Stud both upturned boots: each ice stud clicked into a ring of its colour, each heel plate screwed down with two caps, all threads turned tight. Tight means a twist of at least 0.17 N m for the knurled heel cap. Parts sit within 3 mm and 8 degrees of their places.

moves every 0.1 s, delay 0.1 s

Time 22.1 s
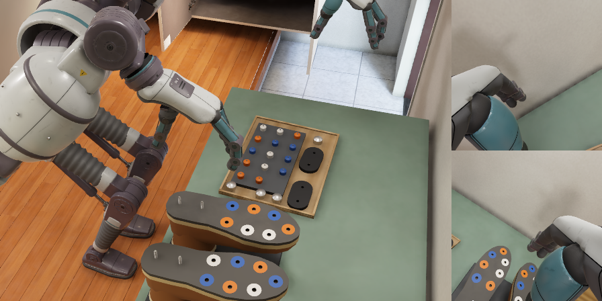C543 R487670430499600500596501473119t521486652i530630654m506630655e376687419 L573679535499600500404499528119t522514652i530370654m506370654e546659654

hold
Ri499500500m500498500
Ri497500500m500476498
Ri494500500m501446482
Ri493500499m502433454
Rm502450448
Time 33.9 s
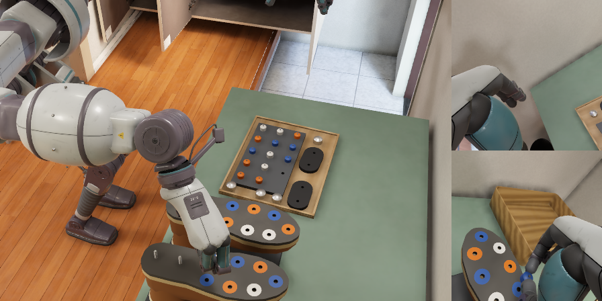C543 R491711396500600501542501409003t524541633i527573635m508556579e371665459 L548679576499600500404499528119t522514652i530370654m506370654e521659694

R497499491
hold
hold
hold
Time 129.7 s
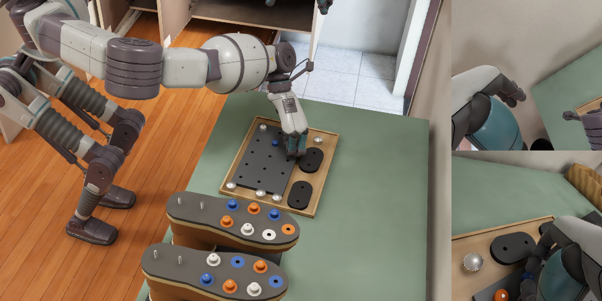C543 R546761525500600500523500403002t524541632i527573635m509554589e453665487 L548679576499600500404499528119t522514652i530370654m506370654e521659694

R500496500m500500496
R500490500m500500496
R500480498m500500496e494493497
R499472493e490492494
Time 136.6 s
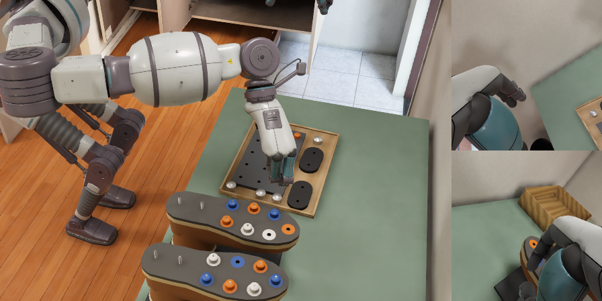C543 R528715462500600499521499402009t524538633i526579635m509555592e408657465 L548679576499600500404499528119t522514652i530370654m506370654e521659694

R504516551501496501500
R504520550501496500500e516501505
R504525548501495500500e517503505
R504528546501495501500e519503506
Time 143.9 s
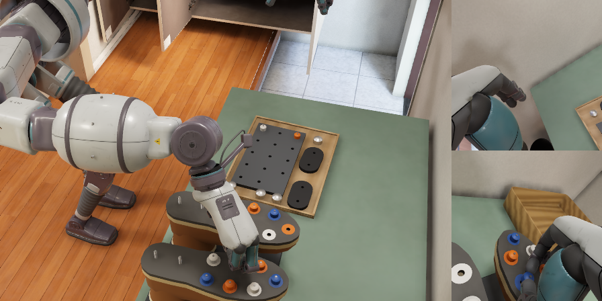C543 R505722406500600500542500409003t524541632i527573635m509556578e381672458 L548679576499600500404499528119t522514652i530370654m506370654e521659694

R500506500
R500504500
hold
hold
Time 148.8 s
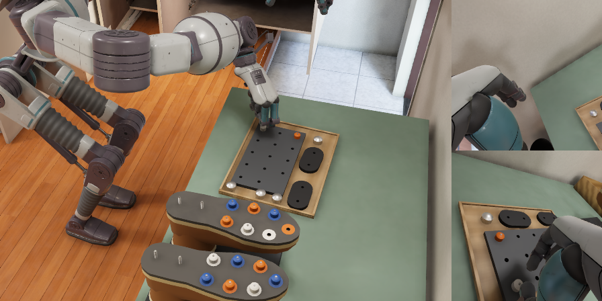C543 R527754545500600500542500409009t524537633i526579635m509555592e449660485 L548679576499600500404499528119t522514652i530370654m506370654e521659694

R500516500t500501500i500498500
R500514500t500504500i500495500
R500511499
R500506499t500504500i501495500
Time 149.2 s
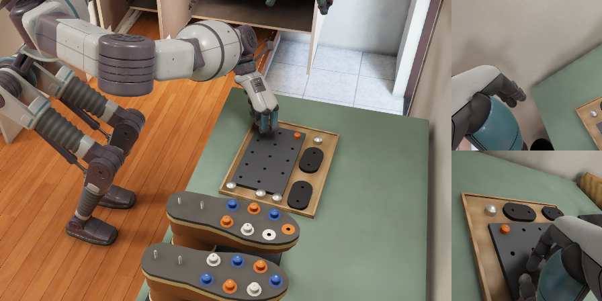C543 R527760545500600500542500409006t524539633i526576635m509555592e450663485 L548679576499600500404499528119t522514652i530370654m506370654e521659694

R500502500t500499500i501495500
Rt500500499i500498499
Rt501504498i501496497m500500496
Rt501508497i501494496
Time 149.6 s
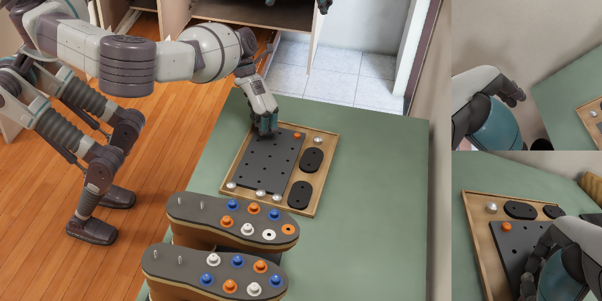C543 R527761545500600500542500409004t524539633i527573635m509555592e451663485 L548679576499600500404499528119t522514652i530370654m506370654e521659694

Rm500500496
Rt501508497i501493497m500500496
Rm500500496
Rm500500496
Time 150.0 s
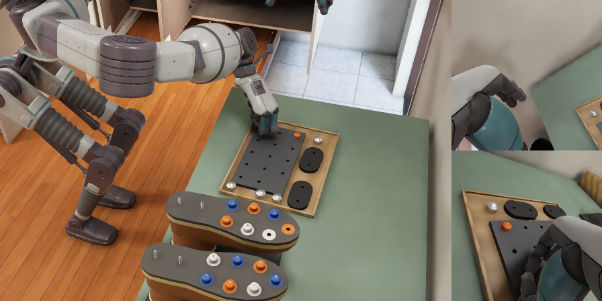C543 R527761545500600500542500409003t524541632i527573635m509555587e451663485 L548679576499600500404499528119t522514652i530370654m506370654e521659694

Rm500500496
hold
Rm500500496
hold
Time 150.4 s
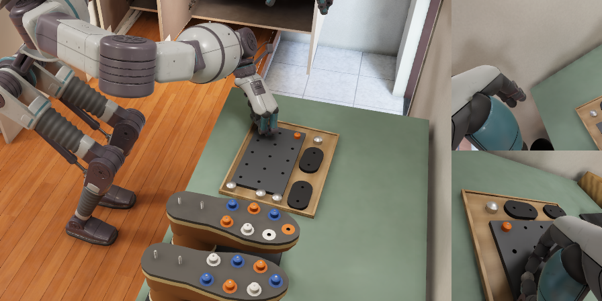C543 R527761545500600500542500409003t524541632i527573635m509555582e451663485 L548679576499600500404499528119t522514652i530370654m506370654e521659694

R500500500
R500496500m500501498
R500489499
R500480497e493492497
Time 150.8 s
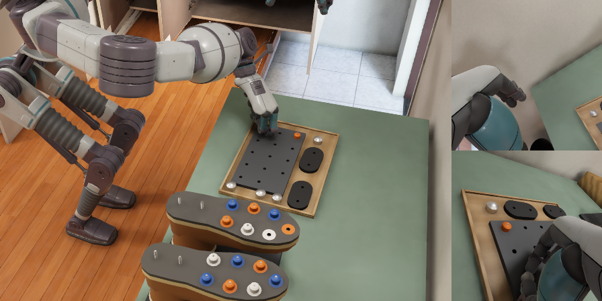C543 R527760545500600500542500409003t524541632i527573635m509555579e450662485 L548679576499600500404499528119t522514652i530370654m506370654e521659694

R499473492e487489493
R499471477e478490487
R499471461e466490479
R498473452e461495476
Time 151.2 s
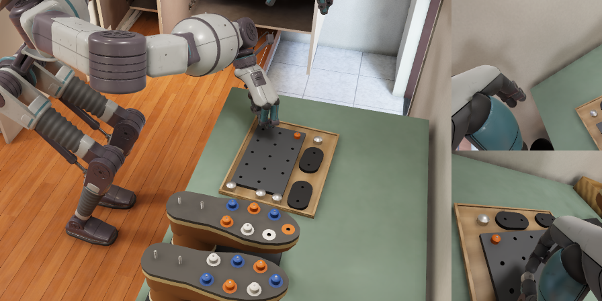C543 R527749539500600500542500409003t524541632i527573635m509556579e441658480 L548679576499600500404499528119t522514652i530370654m506370654e521659694

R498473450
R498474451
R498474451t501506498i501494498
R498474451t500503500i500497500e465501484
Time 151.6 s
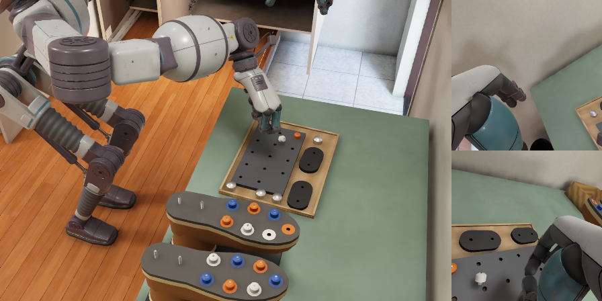C543 R526737518500600500542500409000t525548630i528567632m509556579e424656471 L548679576499600500404499528119t522514652i530370654m506370654e521659694

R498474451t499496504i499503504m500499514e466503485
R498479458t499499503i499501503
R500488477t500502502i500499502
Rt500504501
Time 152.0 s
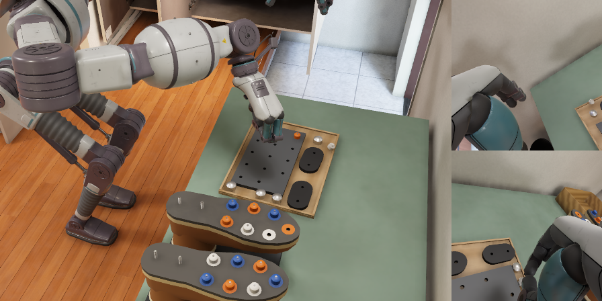C543 R525727499500600500542500409000t524546633i527568635m509554591e413657467 L548679576499600500404499528119t522514652i530370654m506370654e521659694

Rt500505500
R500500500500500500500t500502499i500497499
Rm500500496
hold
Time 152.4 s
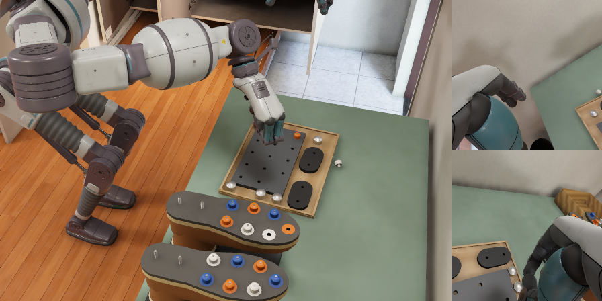C543 R525727499500600500542500409000t524549633i528566636m509555592e413657467 L548679576499600500404499528119t522514652i530370654m506370654e521659694

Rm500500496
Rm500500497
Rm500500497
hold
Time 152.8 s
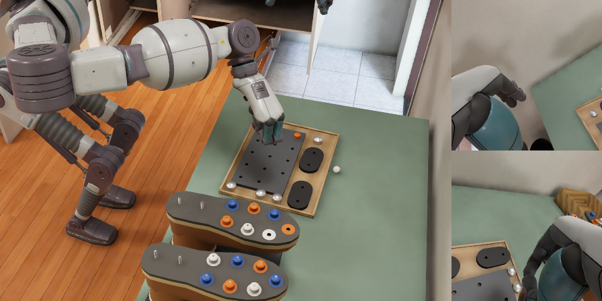C543 R525727499500600500542500409000t524549633i528565635m509555587e413657467 L548679576499600500404499528119t522514652i530370654m506370654e521659694

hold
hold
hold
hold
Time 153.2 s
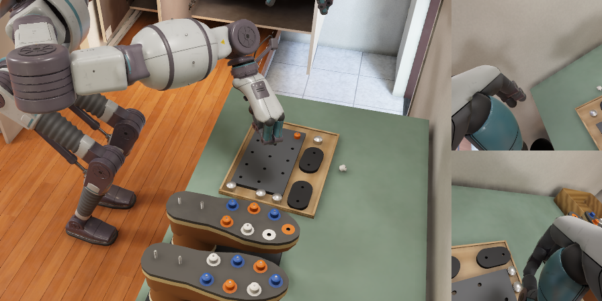C543 R525727499500600500542500409000t524549633i528565635m509555586e413657467 L548679576499600500404499528119t522514652i530370654m506370654e521659694

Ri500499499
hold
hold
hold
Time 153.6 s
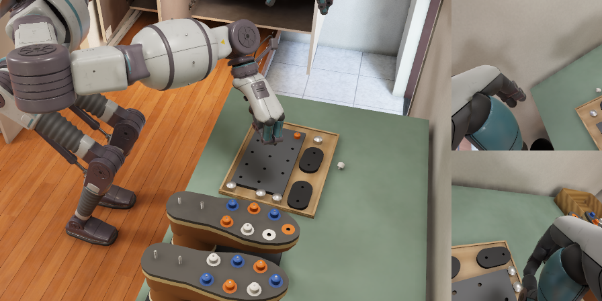C543 R525727499500600500542500409000t524549633i528566635m509555586e413657467 L548679576499600500404499528119t522514652i530370654m506370654e521659694

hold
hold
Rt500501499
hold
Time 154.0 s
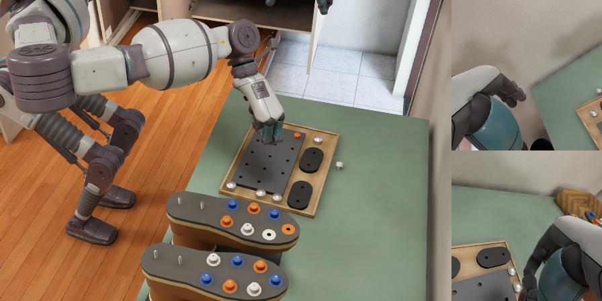C543 R525727499500600500542500409000t524549633i528566635m509555586e413657467 L548679576499600500404499528119t522514652i530370654m506370654e521659694

R503501501500498500500t500499500i500502500m500500501
R507503502499496501500t500492500i499509500m500499504
R513506504498493502500t500488501i498514500m500500506
R519509506496489502500t500489500i498512500m500500506
